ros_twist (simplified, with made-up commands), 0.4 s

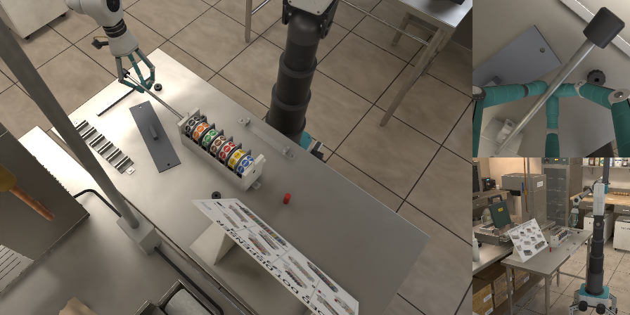R 316 -394 78, 5 25 -97, -99 14 -2, 5, tips 0 -12 198, 4 5 197, -6 5 198. Base. Camera 842 220 998, -43 -23 -88, -49 87 1

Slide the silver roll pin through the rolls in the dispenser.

twist: {linear: {x: 0.004, y: 0.018, z: 0.001}, angular: {x: 0.08, y: -0.02, z: 0.00}}
gripper: {position: 0.000}
thumb: {thumb_x: 0.000, thumb_y: 0.000, thumb_z: 0.000}
index: {index_x: 0.000, index_y: 0.000, index_z: 0.000}
middle: {middle_x: 0.000, middle_y: 0.000, middle_z: 0.000}
cmd_vel: {linear: {x: 0.000, y: 0.000}, angular: {z: 0.000}}
